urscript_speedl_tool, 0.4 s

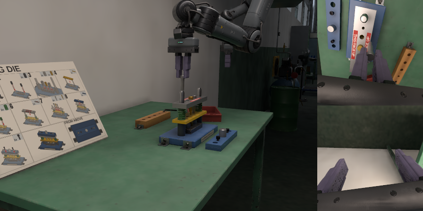R 415 93 1868, 0 100 0, -27 0 -96, 94. L 83 85 1062, -1 100 -1, -89 -1 46, 16. Base. Camera 1160, 0 18 98, 100 0 0

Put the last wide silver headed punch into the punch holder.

speedl(in_tool([0.000, 0.000, 0.000, 0.00, 0.00, 0.00]), a=5) # right
rq_move(0) # right
speedl(in_tool([0.018, -0.053, 0.000, 0.00, 0.00, 0.00]), a=5) # left
rq_move(255) # left
set_base([0.000, 0.000, 0.000])
